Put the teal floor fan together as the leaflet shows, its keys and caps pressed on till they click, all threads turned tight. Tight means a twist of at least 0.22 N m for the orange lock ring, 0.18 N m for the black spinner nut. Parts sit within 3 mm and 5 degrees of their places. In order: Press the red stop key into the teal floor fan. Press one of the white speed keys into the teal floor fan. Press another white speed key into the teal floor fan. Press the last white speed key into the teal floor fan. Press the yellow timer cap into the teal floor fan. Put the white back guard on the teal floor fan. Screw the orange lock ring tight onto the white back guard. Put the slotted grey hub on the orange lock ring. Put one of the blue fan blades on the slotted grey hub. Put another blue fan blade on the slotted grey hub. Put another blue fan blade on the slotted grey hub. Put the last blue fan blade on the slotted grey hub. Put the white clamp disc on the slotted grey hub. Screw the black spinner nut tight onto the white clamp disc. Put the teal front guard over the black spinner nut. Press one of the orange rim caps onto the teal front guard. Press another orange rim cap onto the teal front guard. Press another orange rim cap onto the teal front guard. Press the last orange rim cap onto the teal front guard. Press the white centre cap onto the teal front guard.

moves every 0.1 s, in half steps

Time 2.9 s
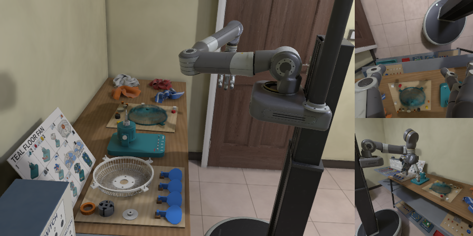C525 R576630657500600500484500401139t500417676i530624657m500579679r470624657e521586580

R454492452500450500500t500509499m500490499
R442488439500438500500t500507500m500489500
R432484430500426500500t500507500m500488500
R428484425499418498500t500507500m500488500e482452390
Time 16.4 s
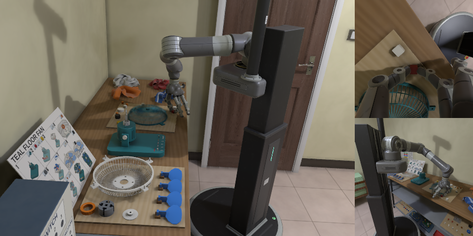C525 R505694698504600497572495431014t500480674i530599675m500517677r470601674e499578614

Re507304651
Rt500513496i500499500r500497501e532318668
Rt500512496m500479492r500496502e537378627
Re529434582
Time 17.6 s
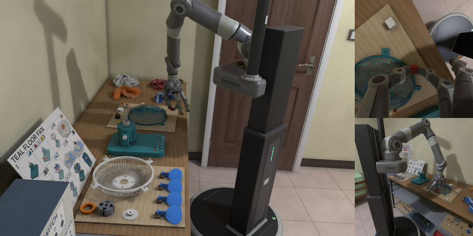C525 R502682678503600497580495440014t500480675i530595676m500518677r470594677e509529632

R485492379499480499500
R485494379499480499500
R483496381500478500500
R480496378500478500500
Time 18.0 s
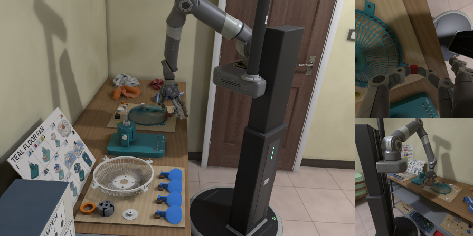C525 R498681651504600497589495454014t500480675i530595676m500518677r470594677e513524614

R483496378499478499500
R483496381499478499500
R483496381500478500500
R482496379499480501500
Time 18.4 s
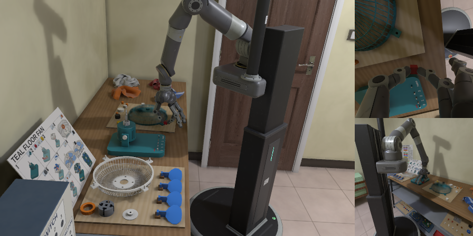C525 R494680624505600498595495470014t500480675i530595676m500518677r470594677e519522595

R483496378499480501500
R483496381500478500500
R483496381500478500500
R483496381499478499500
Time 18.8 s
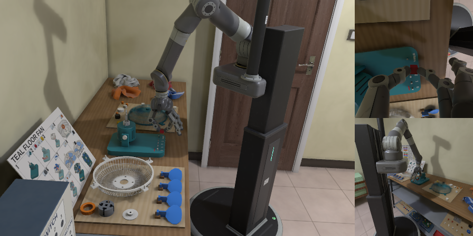C525 R491679597505600499599495486014t500480675i530595676m500518677r470594677e529523577

R483496383497480500500
R486496399499482501500
R490496418500486500500
R491496441500490500500
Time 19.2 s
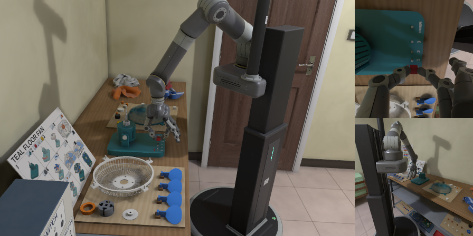C525 R488678576505600499600495499014t500480675i530595676m500518677r470594677e537527565

R495498463499492501500
R498500485
hold
hold
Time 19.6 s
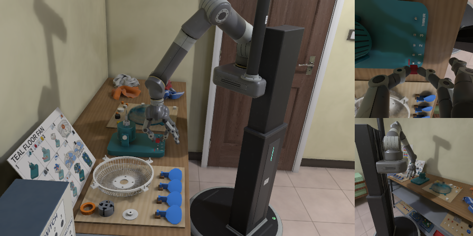C525 R487678573505600499600495501014t500480675i530595676m500518677r470594677e539527563

R501520499
R501538496501502499500
R500536497
R501526499
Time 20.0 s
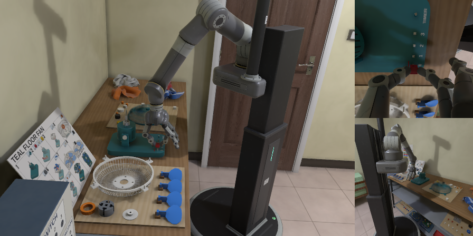C525 R487684572506600500600494500014t500480675i530595676m500518677r470594677e536532562

R501518501
R500516503
R500514500
R500512500
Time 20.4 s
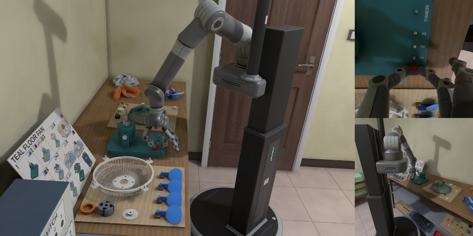C525 R487688572506600500600494500014t500480675i530595676m500518677r470594677e535535562

R501510501
R501510501
R500510500
R500510500
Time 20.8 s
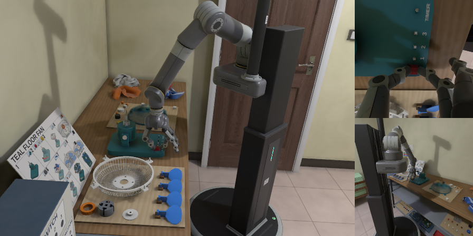C525 R487689572505600500600495500014t500481674i530595676m500518677r470594677e534536562

R501512501
hold
hold
R501510501t500506498m500489496
R501506501t500499500m500499500
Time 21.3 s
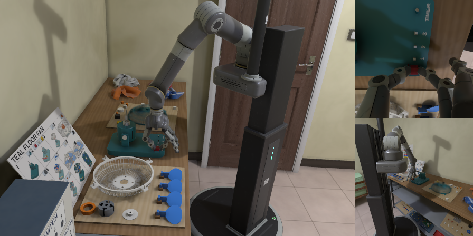C525 R487690572505600500600495500014t500481674i530595676m500519677r470594677e534536562

R501490501t500498500m500501500
R503472505t500497500m500502500
R505458531t500497500m500503500
R509456562t500492500i500508496m500508500r500509496
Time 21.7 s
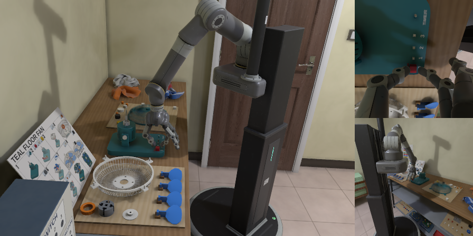C525 R488684575505600500600495500019t500478674i530595676m500521677r470594677e535531563

R512472591t500487501i500517491m500513500r500517491
R516486611t500488501i500517490r500522486
R517496619i500516489r500519487
R517498619500502500500t500495501i500514490m500503501r500513490
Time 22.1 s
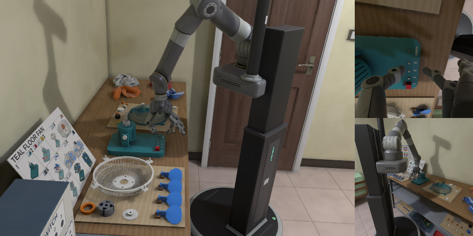C525 R491680598505600500600495500044t500466675i530613666m500533677r470616664e528524577

R518500621i500510492r500507494
R518500621i500506495r500503497
R517500619r500505496
R515500621
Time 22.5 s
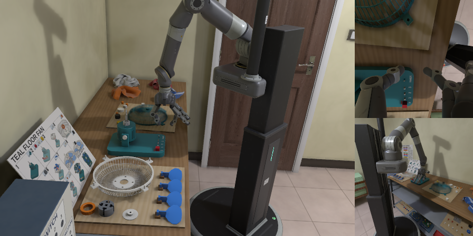C525 R494680621505600499600495500047t500464676i530623658m500534678r470620661e519521597

R518500621500502500500i500501499
R518500621r500501499
R517500619501502499500
R517500619
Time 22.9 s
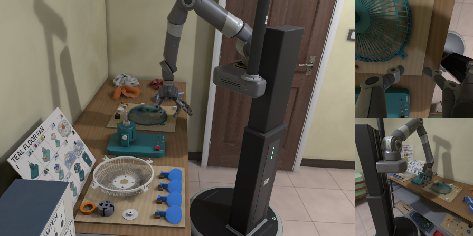C525 R498680652505600499600495499047t500464676i530624657m500534678r470625657e514520618

R517500619
R517500619
R517502619
R517504619501502501500
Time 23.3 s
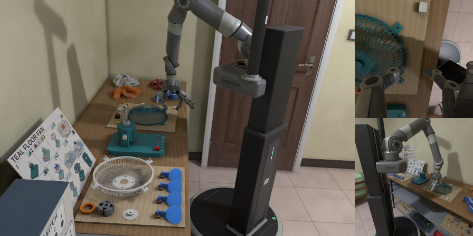C525 R502680675506600499600494499047t500464676i530624657m500534678r470625657e512523637

R517506619
R518510618500502500500
R516512603
R512512586
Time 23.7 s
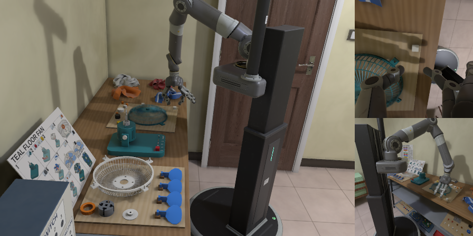C525 R506683704506600499600494497047t500464676i530624657m500534678r470625657e512530653

R508510563
R507508541
R502502518
R500500506
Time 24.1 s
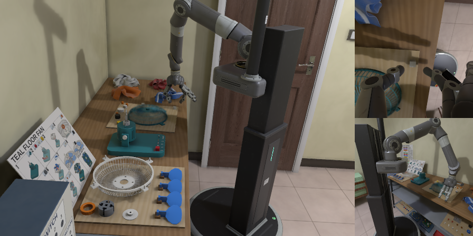C525 R507684714506600499600494497047t500464676i530624657m500534678r470625657e513533660

hold
hold
R500520497501502501500t500504500m500495500
R501536496501506501500t500512500m500487500
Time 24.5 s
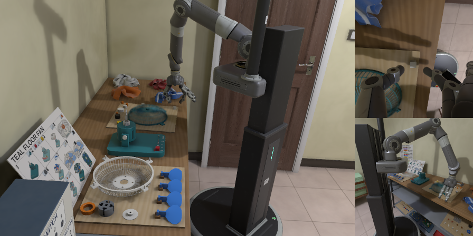C525 R507686714505600500600495497046t500464676i530624657m500533678r470625657e513534661

R501538499500504500500t500512500m500487500
R499532501t500512500m500487500
R500522500t500502500m500497499
R501514499t500506498i500497503m500490496r500497503
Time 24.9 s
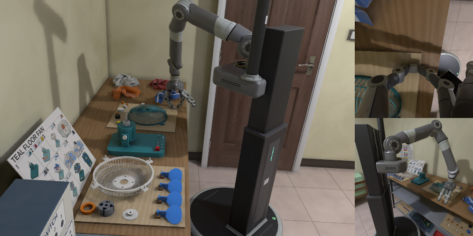C525 R507693714505600499600495495019t500477676i530624657m500519678r470625657e511540663

R500506500t500505500i500501500m500496500r500499500
Rt500499500m500501501
Rt500505499i500499501m500493498r500499500
Rt500510496i500495505m500483493r500498501
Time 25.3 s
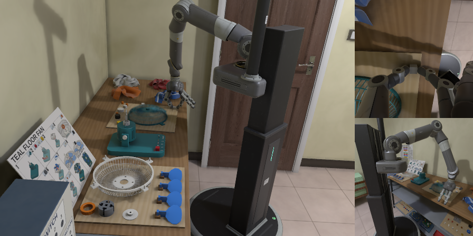C525 R507694714505600500600495495017t500477676i530624658m500518678r470619662e511540663

Rt500514494i500491507m500478490r500496503
Ri500491507m500480491r500495504
Rt500515495i500492506m500479491r500496503
Rt500514495i500492505r500497502
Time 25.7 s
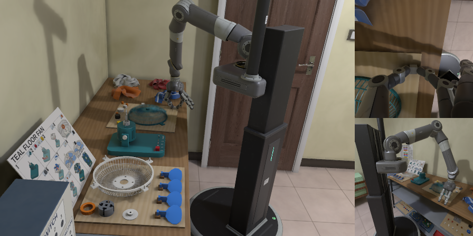C525 R507694714505600500600495495014t500479675i530615665m500517677r470611668e511540663

Ri500492505
Ri500492505r500499500
R500498500i500492505r500501499
R500488500i500492505m500478490
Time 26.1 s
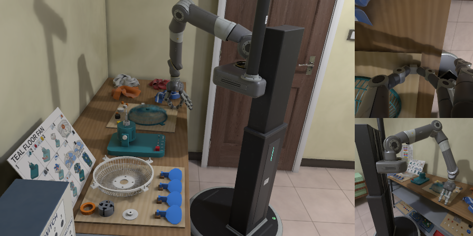C525 R507694714505600500600495495014t500479675i530604672m500517677r470604673e511540663

R500474497
R498458485
R495450466
R489458431
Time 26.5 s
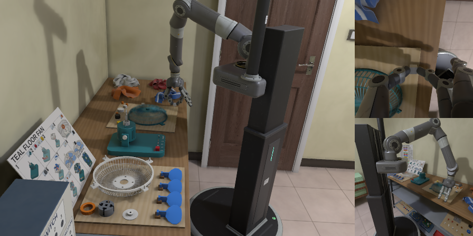C525 R507687711505600500600495495014t500479675i530599675m500516677r470603673e512533658

R486474399
R484488386500498500500
R483494383
R483496383499498499500
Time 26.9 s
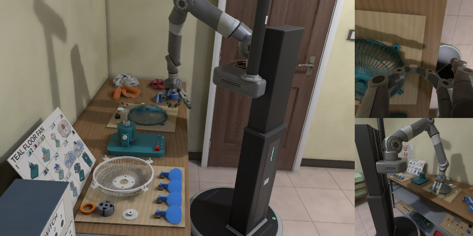C525 R503682686504600500600496496014t500479675i530599675m500516677r470603673e512525642

R482496382
R482496382
R483496383500498500500
R485496385
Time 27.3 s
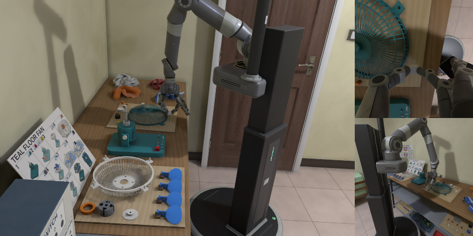C525 R499681660505600500600495497014t500479675i530599675m500516677r470603673e513521624

R483496383499498499500
R482496382
R482498385500498500500
R482496385
